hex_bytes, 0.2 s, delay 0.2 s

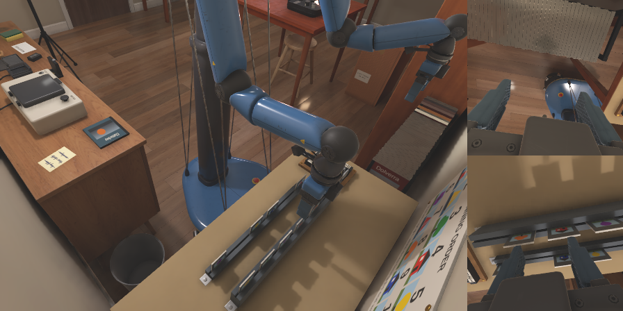R 233 609 400, 0 100 1, -69 1 -72, 62. L 671 534 833, 0 100 0, -70 0 -72, 94. Base. Camera 739, 4 73 68, 100 -5 0

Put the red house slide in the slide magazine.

81783581F800800800569800800800800800800000800800800
